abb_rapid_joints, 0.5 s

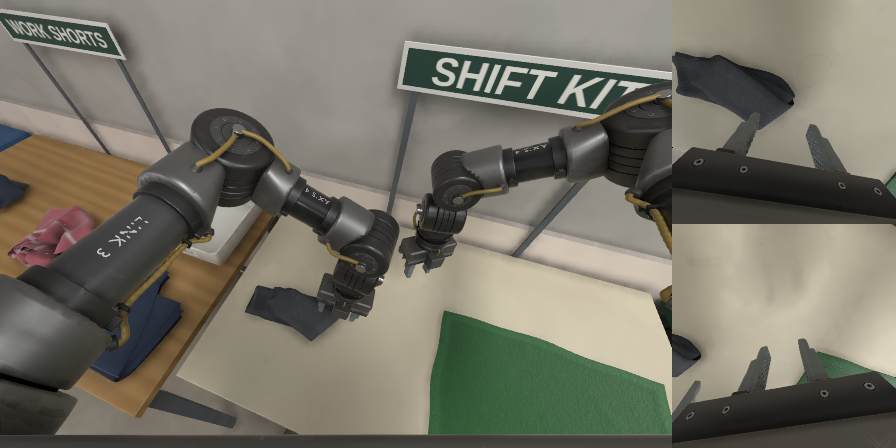R joints 95 24 -124 106 -59 -3 -26, 480 -202 952, 0 0 -100, 26 -97 0, 40. L joints 89 -14 -120 98 -71 -4 7, 386 -3 925, 5 17 -98, -25 -95 -17, 65. Torso joints 858. Base. Head 0 50. Camera 127 1 1550, 64 0 -77, 0 -100 0
T_ROB_R: MoveAbsJ [95.5,24.4,-123.5,106.2,-58.8,-3.3,-25.8], vmax, fine, tool0;
T_ROB_R: g_MoveTo 39.8;
T_ROB_L: MoveAbsJ [89.1,-14.0,-120.0,98.2,-70.6,-3.9,7.1], vmax, fine, tool0;
T_ROB_L: g_MoveTo 65.3;
Set_torso [858.2];
Set_base [0.0,0.0,0.0];
Set_head [-0.1,50.0];

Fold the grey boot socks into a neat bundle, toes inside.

T_ROB_R: MoveAbsJ [95.6,24.5,-123.5,106.4,-58.9,-3.3,-25.7], vmax, fine, tool0;
T_ROB_L: MoveAbsJ [82.7,-13.3,-123.9,91.7,-68.1,-7.8,2.2], vmax, fine, tool0;
Set_base [0.1,0.0,0.0];
